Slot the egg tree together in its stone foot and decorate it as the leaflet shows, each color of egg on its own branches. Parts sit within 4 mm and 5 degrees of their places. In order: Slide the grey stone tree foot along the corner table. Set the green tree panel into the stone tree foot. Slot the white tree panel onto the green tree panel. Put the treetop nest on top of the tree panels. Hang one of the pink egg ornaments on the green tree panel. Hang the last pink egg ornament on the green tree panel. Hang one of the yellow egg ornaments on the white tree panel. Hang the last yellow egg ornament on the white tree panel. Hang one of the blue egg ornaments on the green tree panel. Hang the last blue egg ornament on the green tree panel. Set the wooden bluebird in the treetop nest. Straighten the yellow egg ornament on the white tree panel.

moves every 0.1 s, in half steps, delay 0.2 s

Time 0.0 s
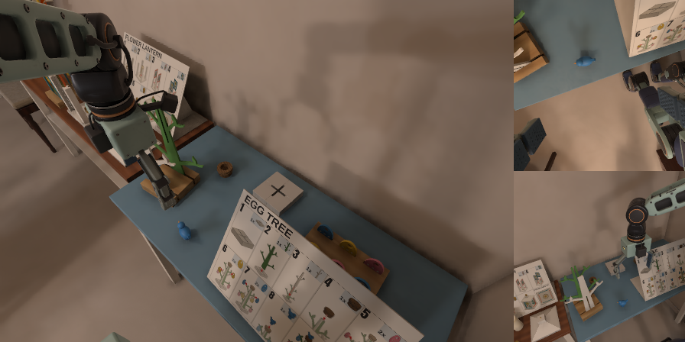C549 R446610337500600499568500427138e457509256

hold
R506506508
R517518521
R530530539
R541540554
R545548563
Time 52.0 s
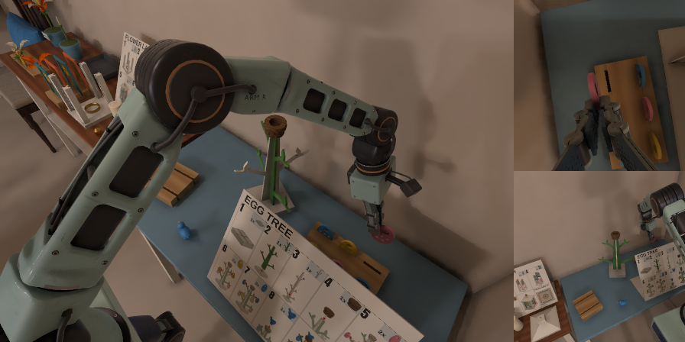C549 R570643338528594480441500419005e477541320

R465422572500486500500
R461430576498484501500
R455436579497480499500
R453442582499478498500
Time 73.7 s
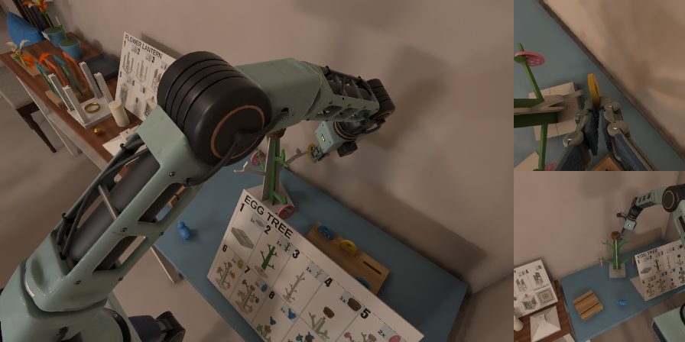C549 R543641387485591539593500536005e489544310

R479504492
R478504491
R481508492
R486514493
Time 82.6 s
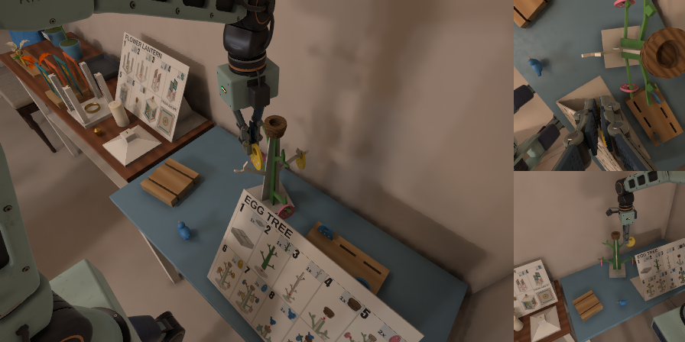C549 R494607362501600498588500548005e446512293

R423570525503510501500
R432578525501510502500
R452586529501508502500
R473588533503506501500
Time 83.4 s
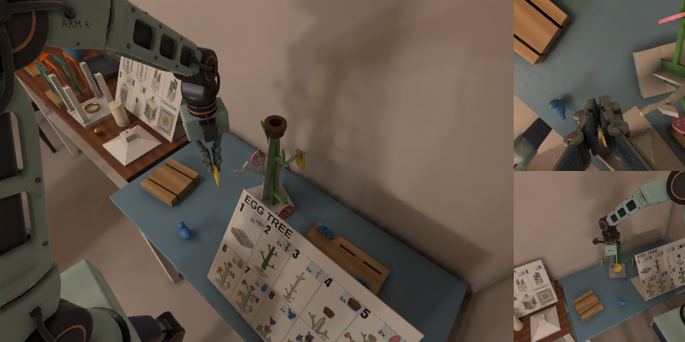C549 R474640375500600499593500536005e446519309

R520508508
R507502501
hold
hold
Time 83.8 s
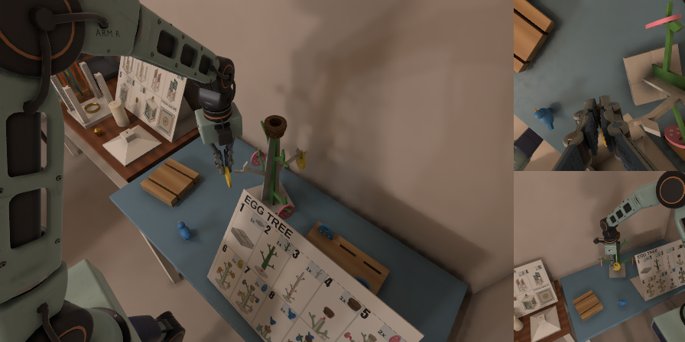C549 R478643377500600500594500535005e448521312

R510498502497498499500
R521496503
R526500508498500501500
R523504507
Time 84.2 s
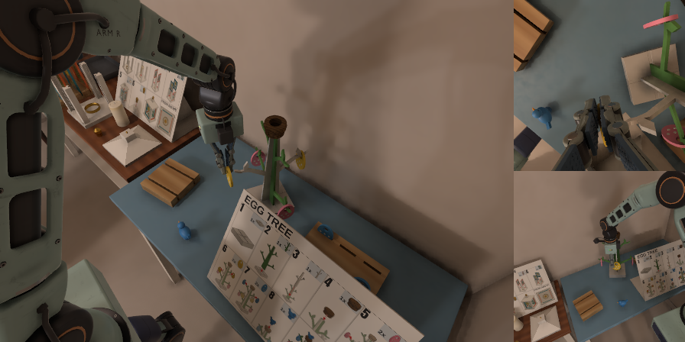C549 R480642377500600499593500536005e448522313

R519510508
R517514508
R514516507
R511512504
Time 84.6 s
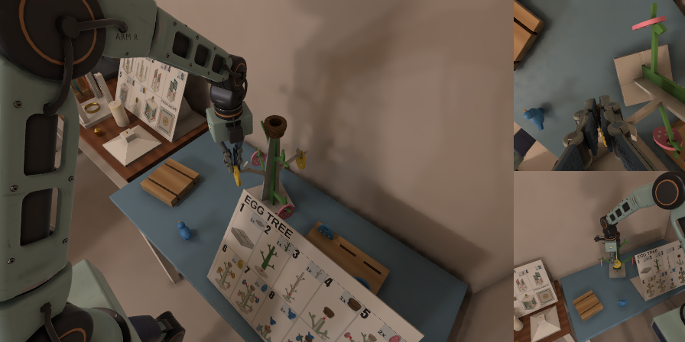C549 R484643378500600499594501535005e450523315

R510508502
R508506503
R505502502
hold
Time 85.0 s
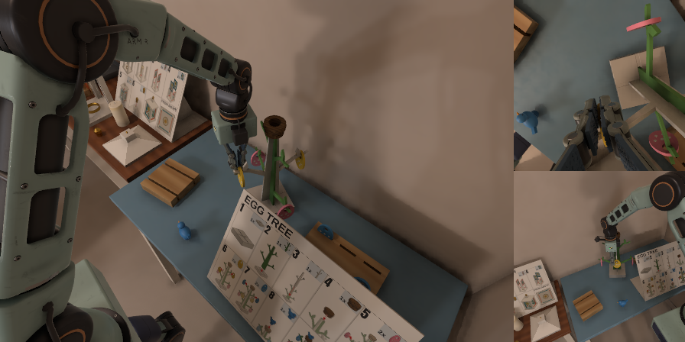C549 R487646379500600499594500535005e452525317

R501498502
R501498502500500500516
hold
hold
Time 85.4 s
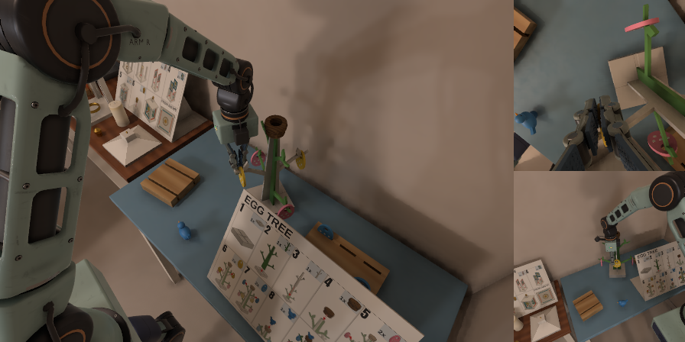C549 R487646380500600499594500535006e453526317

hold
hold
hold
R499480498
R499456498
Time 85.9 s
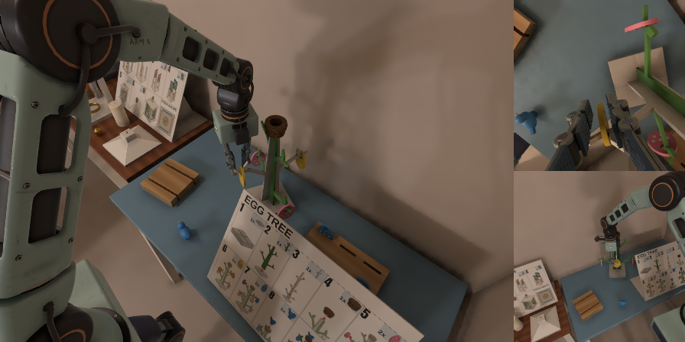C549 R487646380500600499594500535022e453526317

R501432497
R501418493500498500508
R502410477498496501500
R506410457498494501500
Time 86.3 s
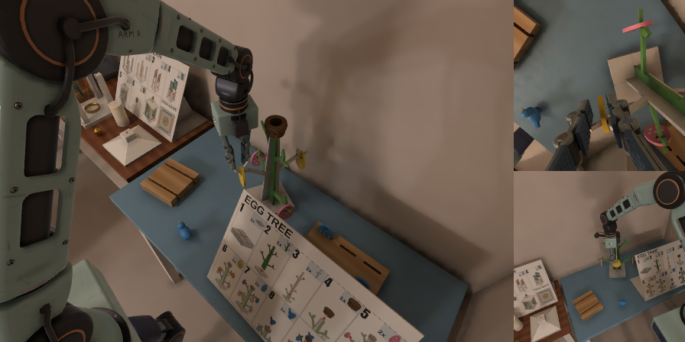C549 R487635379500600499593500536022e450521311

R512420437498492501500
R516434422497492499500
R523450414497490499500
R532460408497488499500
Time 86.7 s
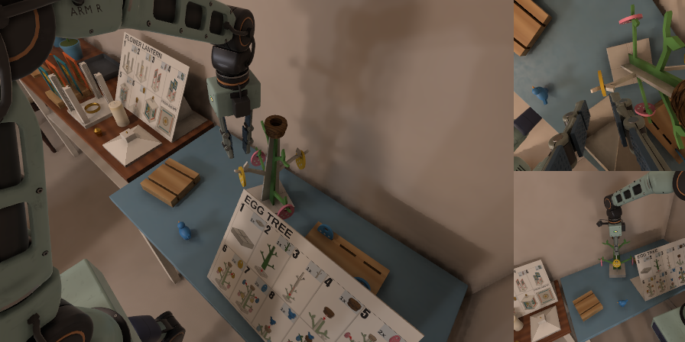C549 R489616369500600499592500540030e446514297

R543478409498484501500
R555492414497482499500
R569512432496480500500
R581528451496478500500
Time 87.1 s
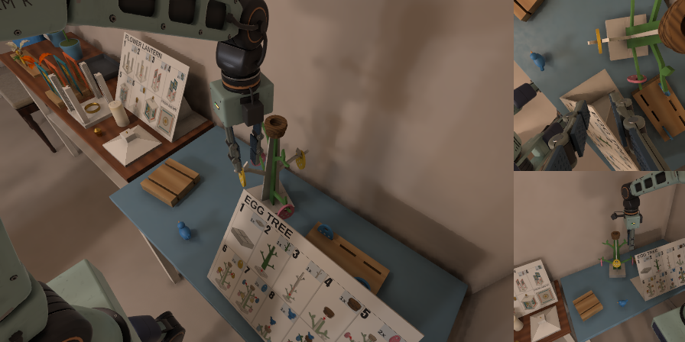C549 R495609351501600499588500548030e444510287

R586546475496480500500
R586554495496482497500
R583562512498484496500
R579566522499488498500
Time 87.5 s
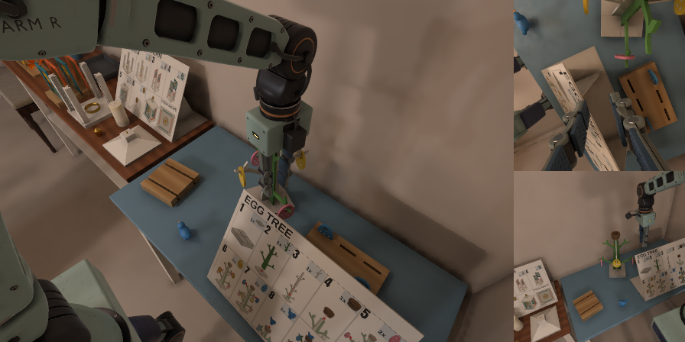C549 R511615340501600497579501561030e450512288

R574570531499490498500
R570572536501490497500e558548557
R562576537501492497500
R557582537501494497500
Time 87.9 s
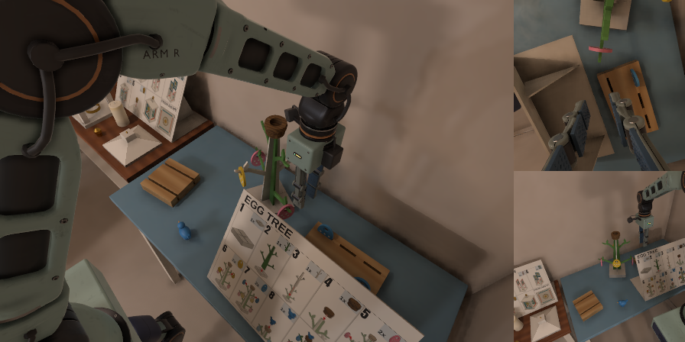C549 R529629344501600495573502568030e464520300

R549586532501494497500
R540588528501494497500
R526580523501496497500
R516570515501496497500
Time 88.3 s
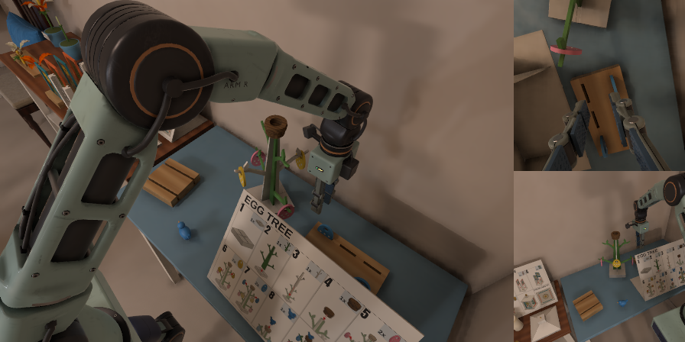C549 R541646350502600495569502572030e477533310

R506554508
R502540504
R499522503
hold
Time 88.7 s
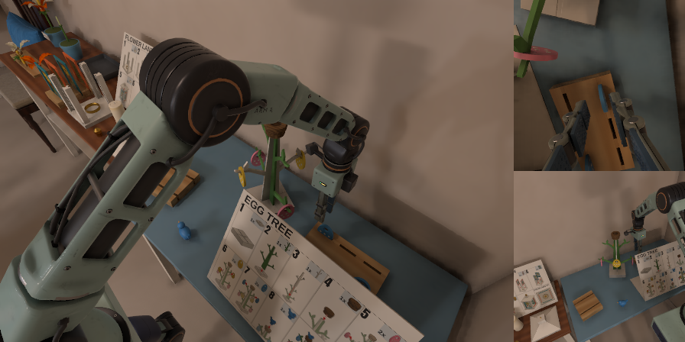C549 R546663353503600495567502575030e484543316

hold
hold
R500512500502500499500
R498526501
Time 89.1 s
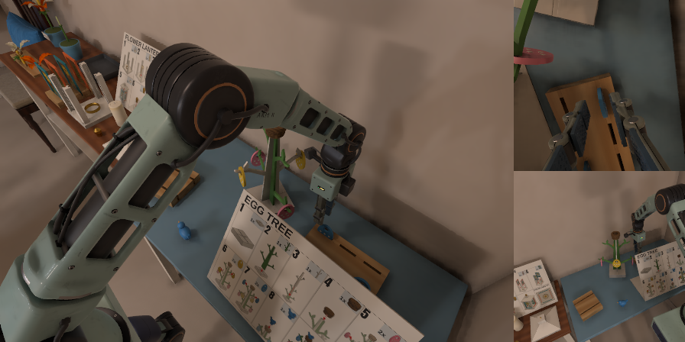C549 R545664354503600495567501574030e484544316

R498540501
R500548500502500499500
R500548500
R500540500500500500494
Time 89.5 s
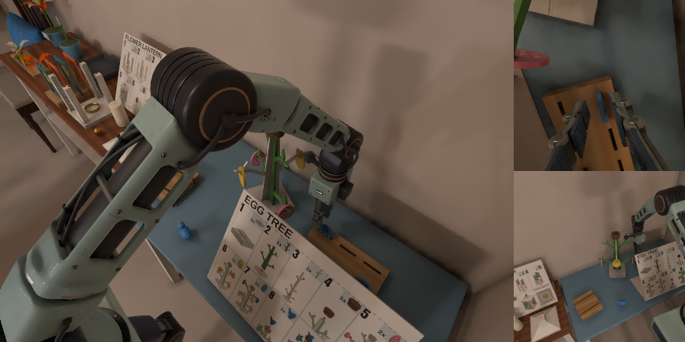C549 R545671354503600496567500575030e486547317

R500532500
R502522499
R502512499
hold
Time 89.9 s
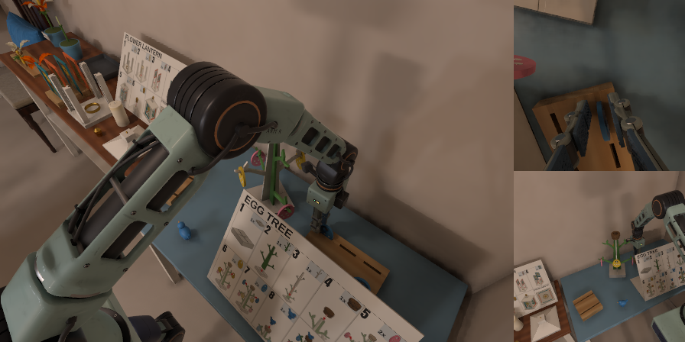C549 R545678354503600496567500575024e488551319

hold
R500500500500500500476
hold
hold
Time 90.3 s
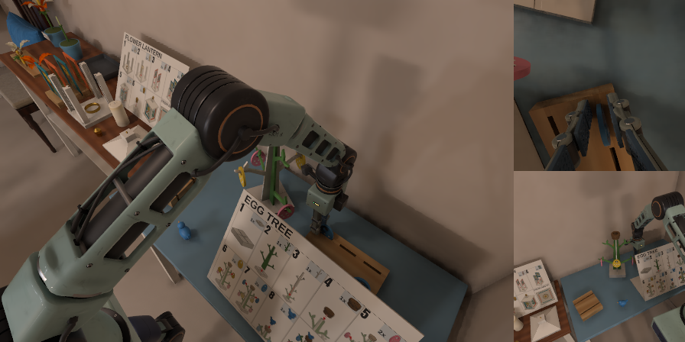C549 R545680354503600497567500574024e489552319

hold
hold
hold
hold
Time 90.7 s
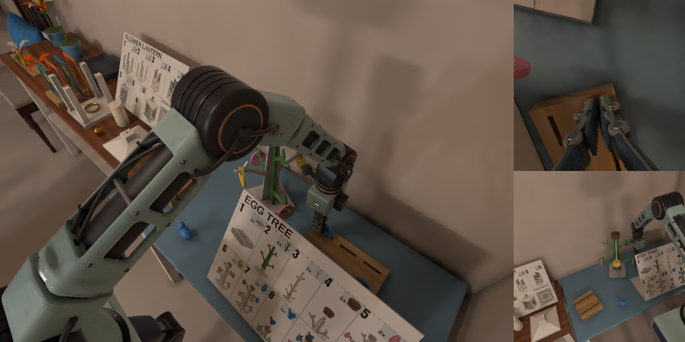C549 R545680354503600496567500575006e489552319

R500498500
hold
hold
hold
